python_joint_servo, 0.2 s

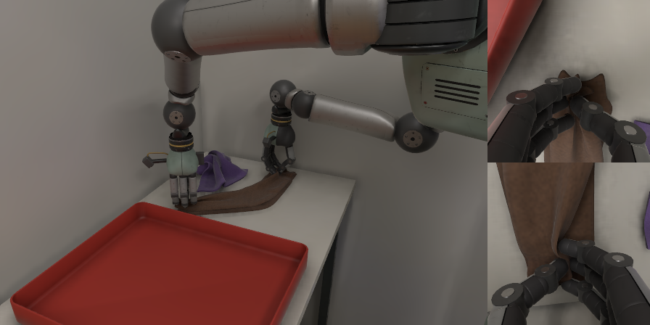R joints 22 -4 -17 79 12 -99 -16, 584 -107 830, 4 1 -100, 93 36 4, 0, tips 0 -10 144, 23 -1 145, 0 8 148, -23 -3 144. L joints 84 19 -121 61 -60 10 -80, 616 210 830, -3 2 -100, 81 -59 -4, 0, tips 0 11 144, 23 3 144, 0 -7 147, -23 1 144. Torso joints 818. Base. Camera -138 696 1357, 66 -61 -43, -68 -74 0
right.servo_j([0.379, -0.077, -0.290, 1.387, 0.211, -1.729, -0.282])
right.gripper.move(0.000)
right.move_thumb(0.000, -0.010, 0.144)
right.move_index(0.023, -0.001, 0.145)
right.move_middle(0.000, 0.008, 0.148)
right.move_ring(-0.023, -0.003, 0.144)
left.servo_j([1.466, 0.332, -2.109, 1.058, -1.052, 0.180, -1.403])
left.gripper.move(0.000)
left.move_thumb(0.000, 0.011, 0.144)
left.move_index(0.023, 0.003, 0.144)
left.move_middle(0.000, -0.007, 0.147)
left.move_ring(-0.023, 0.001, 0.144)
torso.move(0.818)
base.move(0.000, 0.000, 0.000)

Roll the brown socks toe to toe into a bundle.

right.move_thumb(0.000, -0.013, 0.143)
right.move_index(0.023, 0.010, 0.145)
right.move_middle(0.000, 0.011, 0.146)
right.move_ring(-0.023, 0.008, 0.146)
left.gripper.move(0.003)
left.move_thumb(0.000, 0.015, 0.143)
left.move_index(0.023, -0.011, 0.147)
left.move_middle(0.000, -0.013, 0.146)
left.move_ring(-0.023, -0.014, 0.147)
